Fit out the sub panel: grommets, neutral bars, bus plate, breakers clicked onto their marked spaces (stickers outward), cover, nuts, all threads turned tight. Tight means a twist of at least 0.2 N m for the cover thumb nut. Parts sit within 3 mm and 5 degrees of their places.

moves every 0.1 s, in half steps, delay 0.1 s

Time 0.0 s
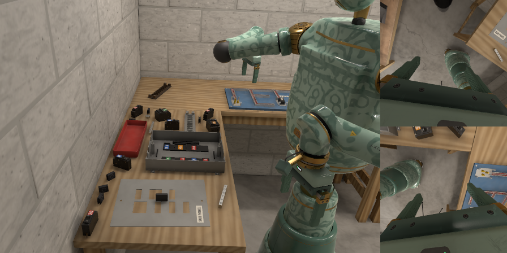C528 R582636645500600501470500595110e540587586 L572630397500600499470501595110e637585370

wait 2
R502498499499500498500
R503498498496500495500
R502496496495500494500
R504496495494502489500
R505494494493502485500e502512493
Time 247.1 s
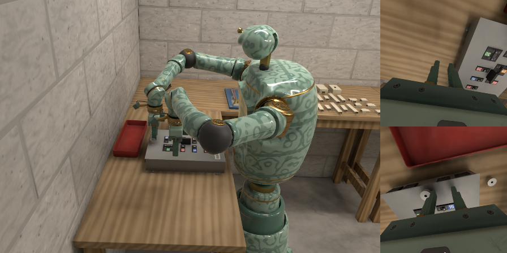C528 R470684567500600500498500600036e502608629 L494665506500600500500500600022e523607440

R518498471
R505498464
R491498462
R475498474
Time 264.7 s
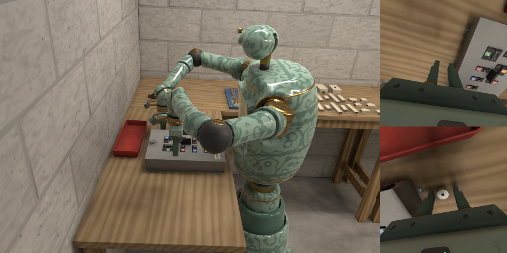C528 R476699603500600500500500600045e513615658 L494665506500600500500500600022e523607440

R502500499500500500470
hold
R503496500
R503478500
R502454499
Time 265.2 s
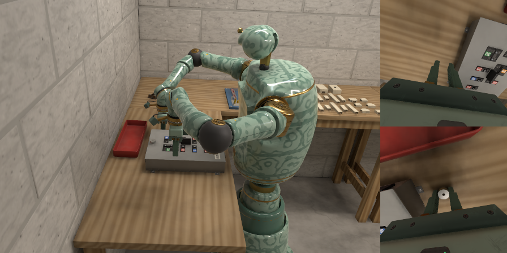C528 R476699603500600500500500600025e513615658 L494665506500600500500500600022e523607440

R505426494500498500500
R512408483500494500500
R526404468502488499500
R540408451502484499500
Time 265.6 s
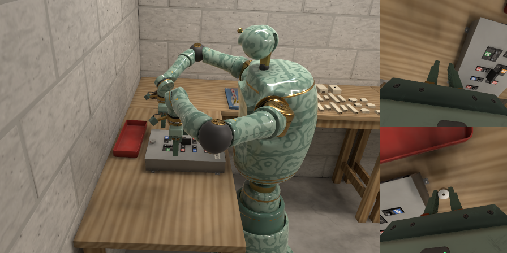C528 R477685601500600500498500600025e515607659 L494665506500600500500500600022e523607440

R554428433500478500500
R563452421500472500500
R568474412499470498500
R570490408499470498500
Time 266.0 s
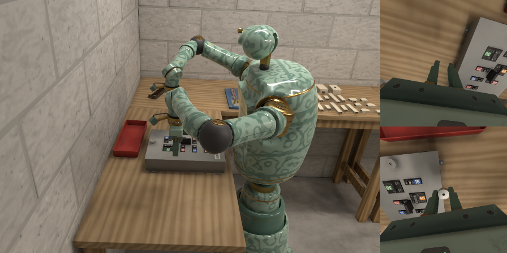C528 R488669588499600501482499598025e513597653 L494665506500600500500500600022e523607440

R572498406500468500500
R570500411500470500500
R563502421499474498500
R551504435499478498500
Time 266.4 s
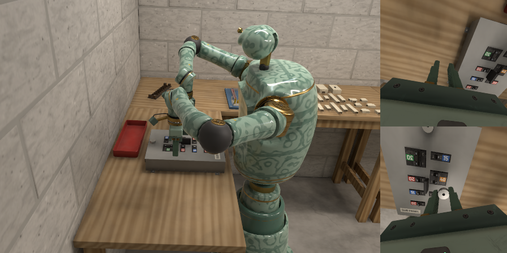C528 R502668568499600501460498592025e507595638 L494665506500600500500500600022e523607440

R534516459499486498500
R518524478499492498500
R507518492
hold
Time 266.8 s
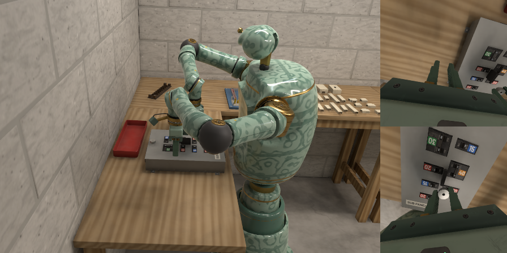C528 R510671558500600501449499586025e504597627 L494665506500600500500500600022e523607440

R502500499
hold
B499500500
B491500500
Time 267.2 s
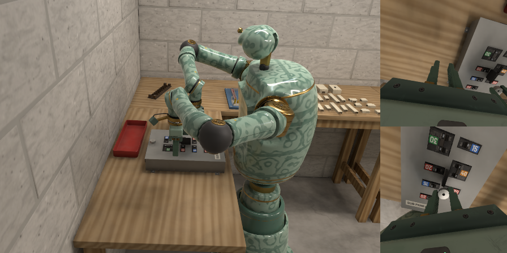C528 R510672558500600501449500586025e504597627 L494665506500600500500500600022e523607440

B476500500
B461500500
R511494501500500503500 B451500500
B449500500
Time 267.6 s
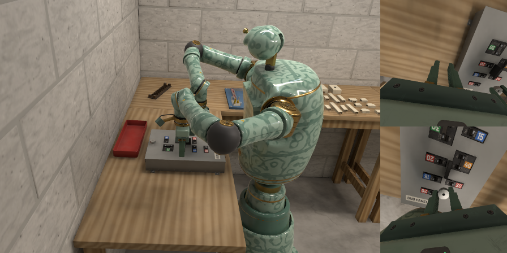C528 R519672558501600501449500586025e513597627 L503665506500600500500500600022e532607440

R500500500 B453500500
B463500500
B478500500
hold
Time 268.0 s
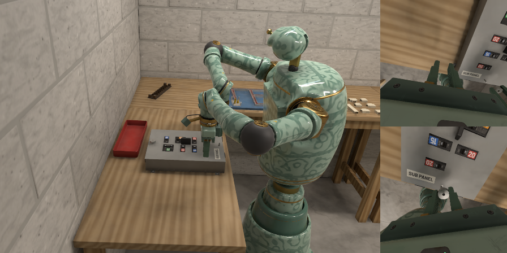C528 R540672558499600501449499586025e533597627 L524665506499600500500500600022e552607440

hold
hold
hold
hold
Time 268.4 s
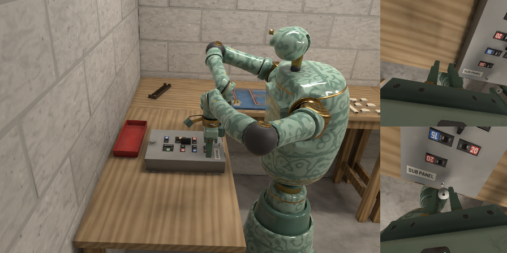C528 R541672558500600501449500586025e535597627 L525665506500600500500500600022e554607440

hold
hold
hold
hold
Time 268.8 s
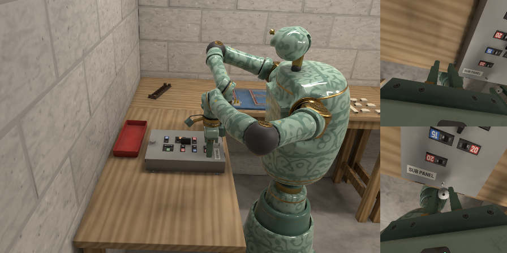C528 R542672558500600501449499586025e535597627 L525665506500600500500500600022e554607440

R503502500
R500508500
R500516500
R500518500
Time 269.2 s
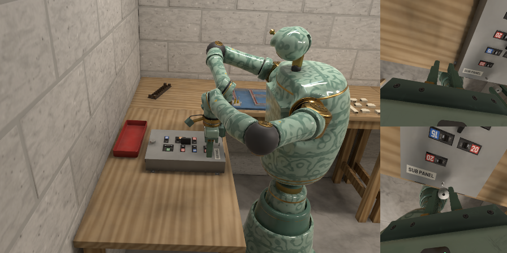C528 R542673558500600501449499586025e535598627 L526665506500600500500500600022e554607440

R500516500
R500510500
R501504502
R501502502
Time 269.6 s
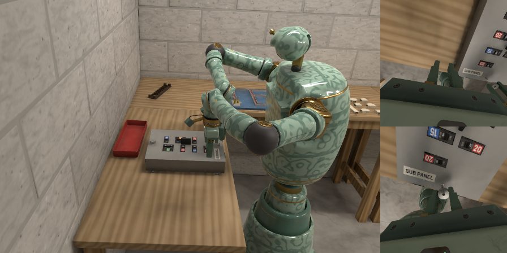C528 R542676558500600501449499586025e534600626 L526665506500600500500500600022e554607440

hold
hold
hold
R502500499
R502506496
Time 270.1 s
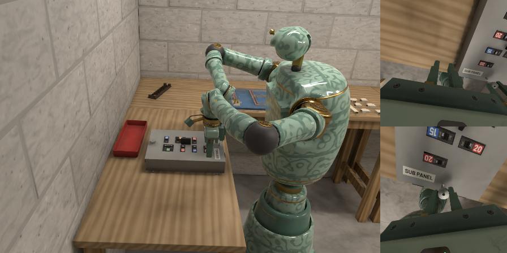C528 R542677558500600501449499586025e534600627 L526665506500600500500500600022e554607440

R504508495
R502510496
R500510497498500501500
R500510500
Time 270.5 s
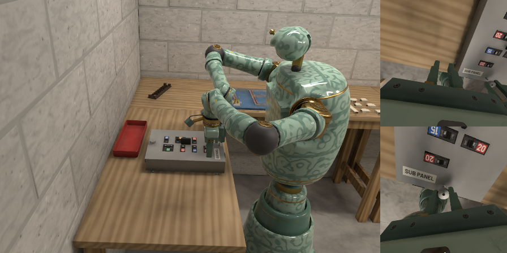C528 R542679557500600501449500586025e534601625 L526665506500600500500500600022e554607440

R501510502
R501510502
R502510499
R502510499
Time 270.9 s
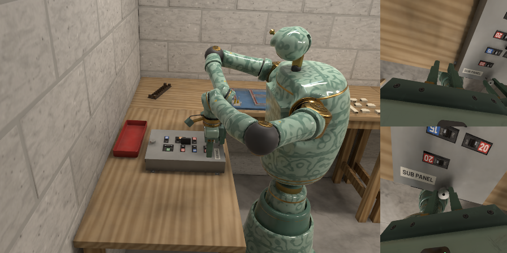C528 R542681557500600500449500586025e533603625 L526665506500600500500500600022e554607440

R501510502
R501510502
R501508502
R503506500
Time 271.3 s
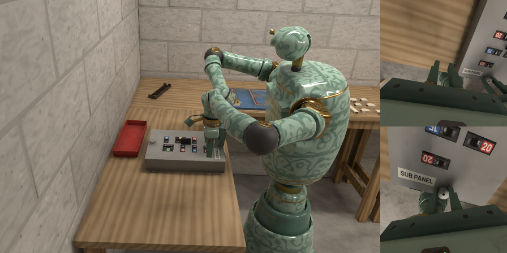C528 R542684557499600500449500586025e533604625 L526665506500600500500500600022e554607440

hold
R501504502
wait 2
R501502502502500499511
hold
R498500507
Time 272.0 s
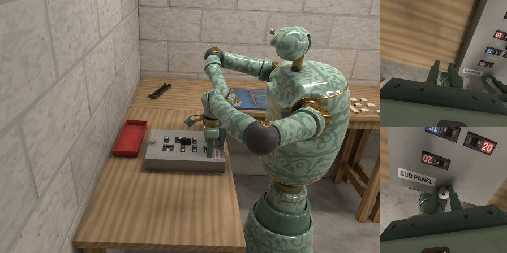C528 R542684557500600500449500586030e533605625 L526665506500600500500500600022e554607440

R493496511
R482496503
R471498495
R465498504
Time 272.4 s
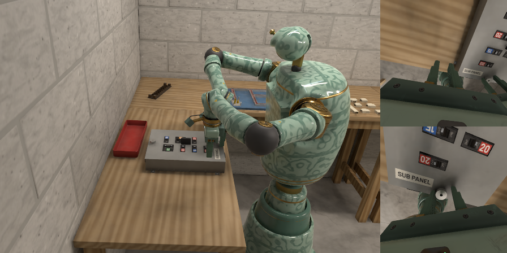C528 R540684558500600500449500586037e533605626 L526665506500600500500500600022e554607440

R468498520
R477500536
R493500541
R511498534
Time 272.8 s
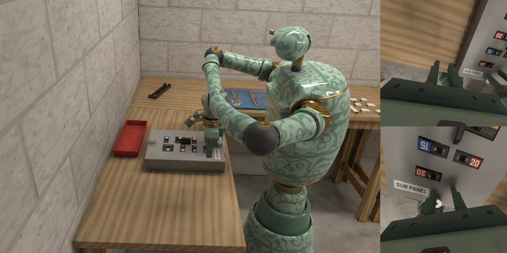C528 R534684560500600500449500586036e534604629 L525665505500600500500500600022e554607440

R526498528
R534498521
R534500514
R532500498
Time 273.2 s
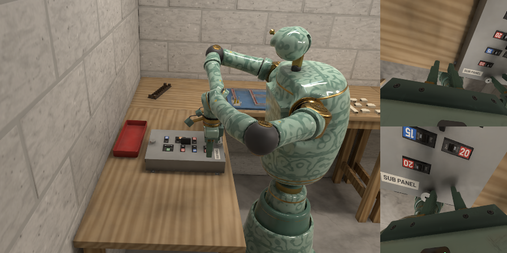C528 R538684566500600500449500586035e535603634 L526665506500600500500500600022e554607440

R531500484
R524500469
R510500464
R490498467
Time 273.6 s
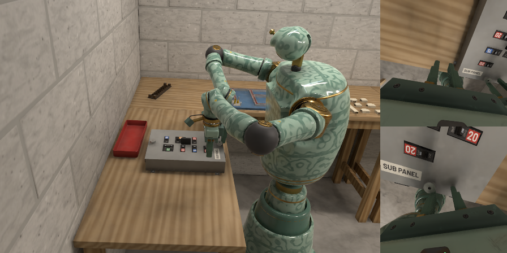C528 R544684564500600501449499586035e534604631 L526665506500600500500500600022e554607440

R472498471
R462498477
R460498488
R464498503
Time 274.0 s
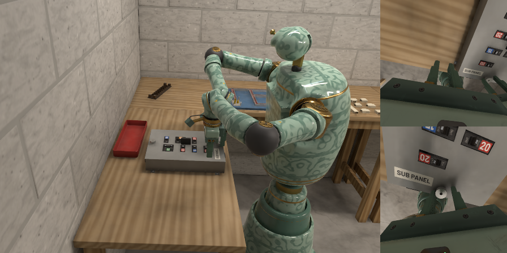C528 R541684558501600501448500586036e533604626 L526665505500600500500500600022e554607440

R466498519
R474500535
R490498543
R510498535
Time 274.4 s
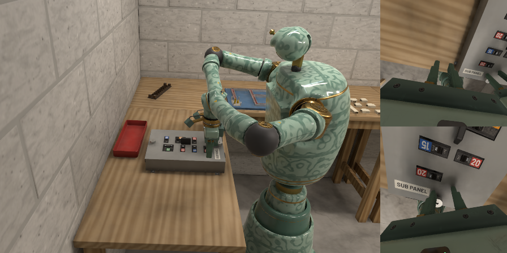C528 R534684560500600500449500586036e534604629 L525665505500600500500500600022e554607440

R528498526
R533498520
R534500514
R530500500
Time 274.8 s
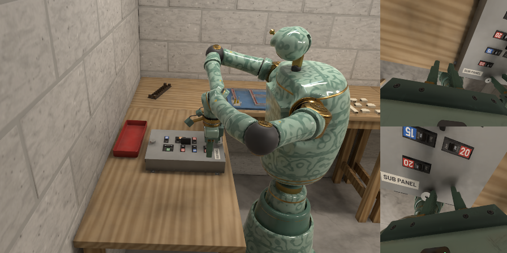C528 R538684566500600500449500586035e535603634 L526665506500600500500500600022e554607440

R531500484
R522500470
R510498464
R491498466
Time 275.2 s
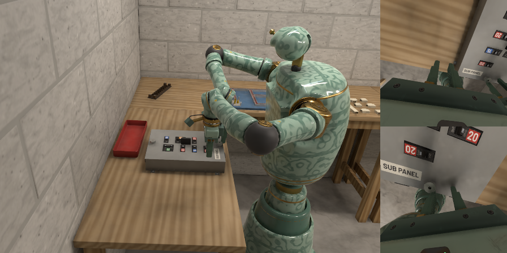C528 R544684564500600501449499586035e534603631 L526665506500600500500500600022e554607440

R471498469
R460498478
R460498488
R465498504
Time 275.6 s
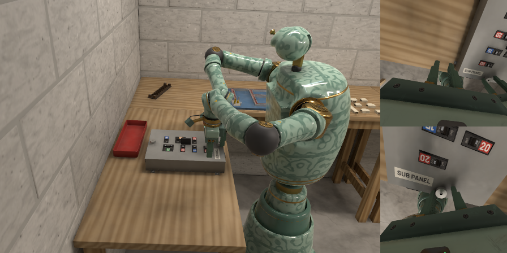C528 R540684558501600501448500586036e533604626 L526665505500600500500500600022e554607440

R468498520
R474500535
R490500543
R510498535
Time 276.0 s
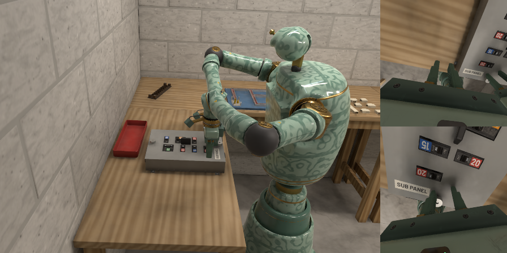C528 R534684560500600500449500586036e534604629 L525665505500600500500500600022e554607440

R526498528
R536498523
R536500520
R534500504
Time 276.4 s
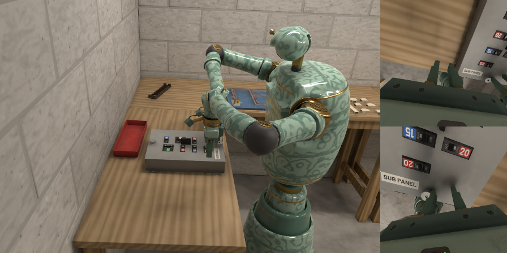C528 R538684567500600500449500586036e535603634 L526665506500600500500500600022e554607440

R532500483
R526500465e490510467
R514500456
R493500462
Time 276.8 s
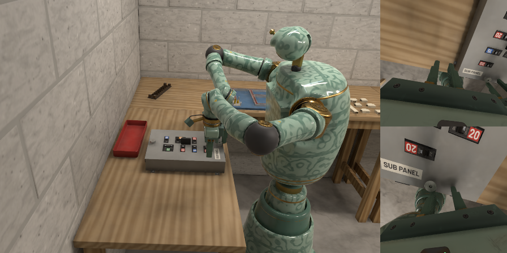C528 R545684564500600500449500586036e534604631 L526665506500600500500500600022e554607440

R480498470
R484498482
hold
hold
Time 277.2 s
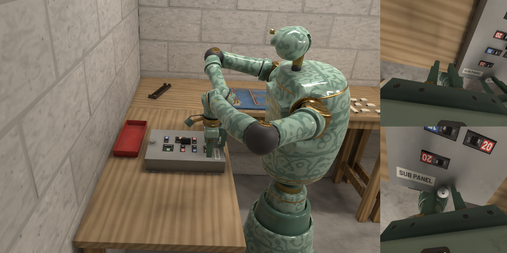C528 R542684557500600501449500586036e533605625 L526665506500600500500500600022e554607440

hold
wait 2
R500500500500500500464
hold
hold
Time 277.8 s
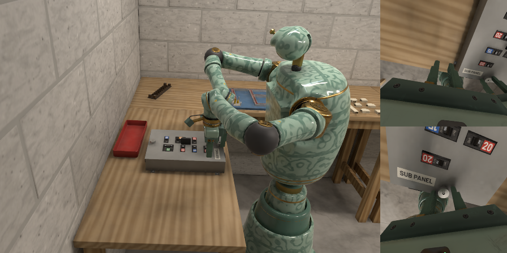C528 R542684557500600500449500586030e533605625 L526665506500600500500500600022e554607440

hold
R501498502500510500500
R501498502500528500500
R501498502500552500500
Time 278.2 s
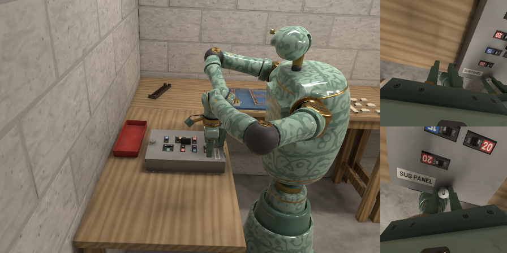C528 R542684557500600500451500587023e533605625 L526665506500600500500500600022e554607440

R501500502500576500500
R501500502499590498500
R501500502499598498500
R501500502498600501500
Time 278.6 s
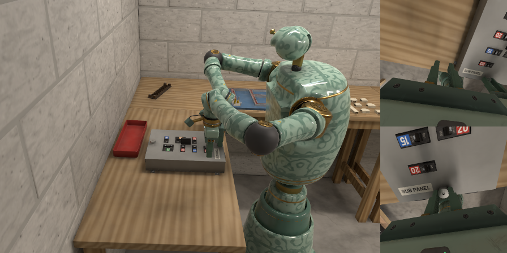C528 R542684557500600500501500600023e533608626 L526665506500600500500500600022e554607440

R501500502498602501500e497532510
R501500502499600498500
R501500502499600498500
R502500503499602498500
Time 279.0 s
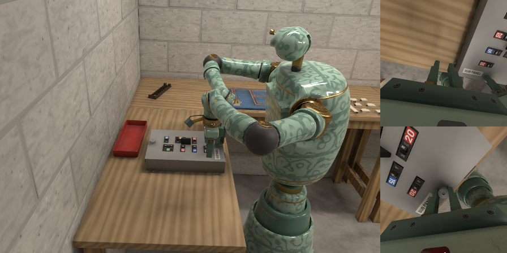C528 R542684557500600500570500571023e532614627 L526665506500600500500500600022e554607440

R502500503500602500500
R502500503500602500500
R502500503500602500500e502538506
R502500503500600500500
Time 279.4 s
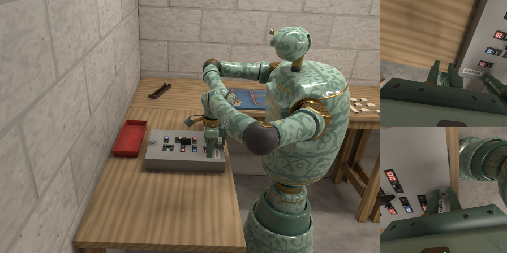C528 R542684557500600500600500502023e532620628 L525665505500600500500500600022e554607440

R502500503499600498500
R502500503499602498500
R504500505500602500500
R504500505500600500500
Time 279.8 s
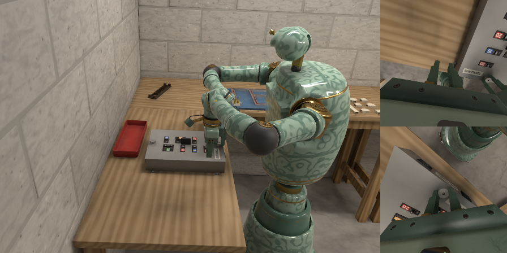C528 R542684557500600500573500432023e533627629 L526665505500600500500500600022e554607440

R504500505499600498500
R504502505499602498500e508542501
R504502505499602498500
R504502505499602498500e507528499
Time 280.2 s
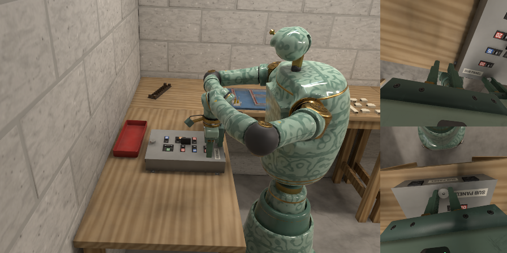C528 R542684557499600500506500400023e534635629 L526665505500600500500500600022e554607440

R504502505499600498500e504512499
R504502505500600497500e503508500
R504502505500602497500e501506502
R504502505499602498500e501502502
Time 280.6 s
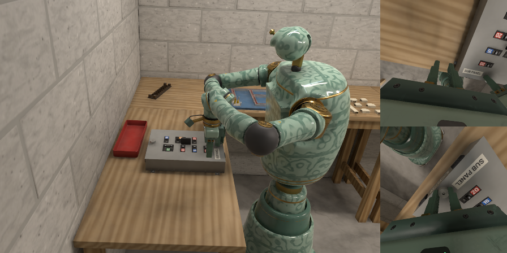C528 R542684557499600500435499424023e535638628 L526665505500600500500500600022e554607440

R504502505500600500500
R504502505502588499500
R504502505502568499500
R504502505502542499500
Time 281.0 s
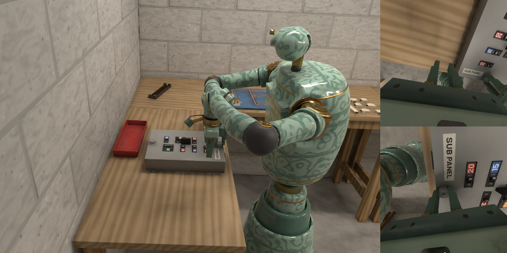C528 R542684557499600500401499486023e536641628 L526665505500600500500500600022e554607440

R501498502500478500500
hold
hold
hold
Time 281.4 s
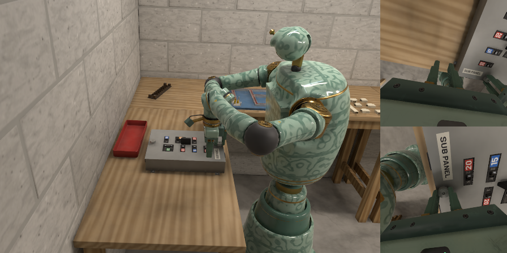C528 R542684557500600500401500489023e536641628 L526665506500600500500500600022e554607440

hold
R501498502500498500513
hold
hold
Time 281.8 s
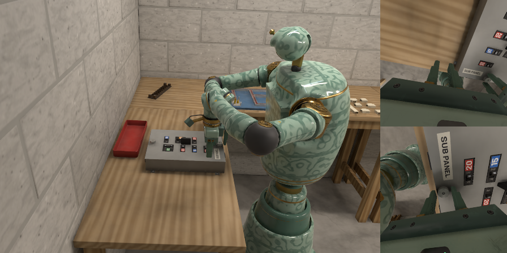C528 R542684557500600500401500489036e536641628 L526665506500600500500500600022e554607440

hold
R502500499501482502500
R502500499501454502500
R500500500500430500500
R500500500500416500500
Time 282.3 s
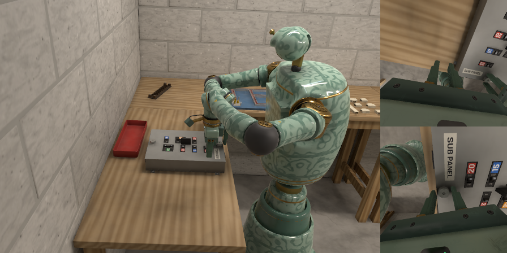C528 R542684557499600500404499472036e535639628 L526665506500600500500500600022e554607440

R501500502500412500500
R501498502500410500500
R500498500500410500500
R502498499500410500500
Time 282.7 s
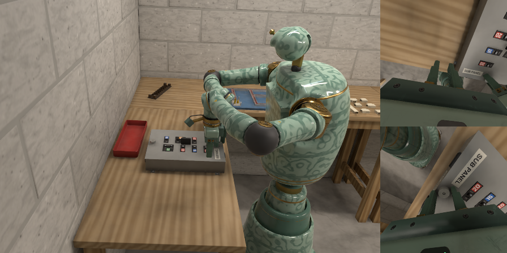C528 R542684557500600500441500419036e534632629 L526665506500600500500500600022e554607440

R503498500500414500500
R501498502500422500500
R501500502500444500500
R500500500500474500500
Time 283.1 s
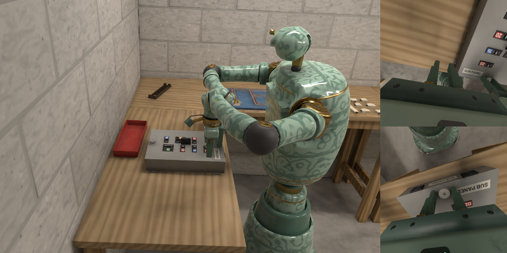C528 R542684557500600500502500400036e533626629 L526665506500600500500500600022e554607440

hold
hold
hold
R503498500500500500464
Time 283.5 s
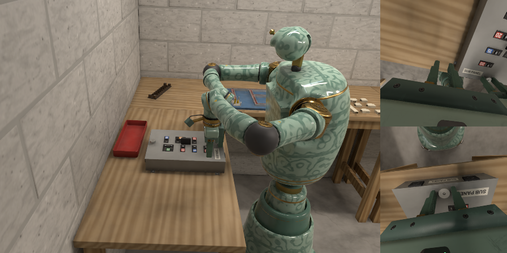C528 R542684557500600500513500401036e533625629 L526665506500600500500500600022e554607440

hold
hold
hold
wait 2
R501500504500520500500
